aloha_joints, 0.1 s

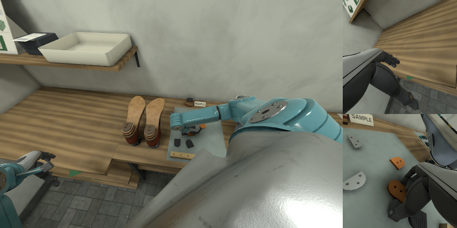R joints 30 54 -63 104 38 -107 172, 306 -398 -2, 7 -4 -100, -52 -85 0, 33, tips 15 14 108, 15 80 109, 6 44 75. L joints 25 9 -15 120 4 -101 17, 482 184 187, 0 0 -100, -100 0 0, 96, tips 15 12 123, 21 -106 124, 4 -106 125. Torso joints 357. Base. Head -42 49. Camera 109 -52 628, 48 -44 -76, -67 -74 0
[0.433, 0.156, -0.256, 2.091, 0.069, -1.757, 0.304, 1.00, 0.015, 0.012, 0.123, 0.021, -0.106, 0.124, 0.004, -0.106, 0.125, 0.521, 0.943, -1.106, 1.815, 0.656, -1.862, 2.996, 0.34, 0.015, 0.014, 0.108, 0.015, 0.080, 0.109, 0.006, 0.044, 0.075, 0.357, 0.000, 0.000, 0.000, -0.739, 0.859]

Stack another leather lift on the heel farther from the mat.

[0.434, 0.155, -0.257, 2.089, 0.068, -1.758, 0.304, 1.00, 0.015, 0.012, 0.123, 0.021, -0.106, 0.124, 0.004, -0.106, 0.125, 0.519, 0.941, -1.107, 1.809, 0.654, -1.856, 2.993, 0.32, 0.016, 0.016, 0.107, 0.015, 0.078, 0.107, 0.006, 0.044, 0.075, 0.357, 0.000, 0.000, 0.000, -0.737, 0.859]
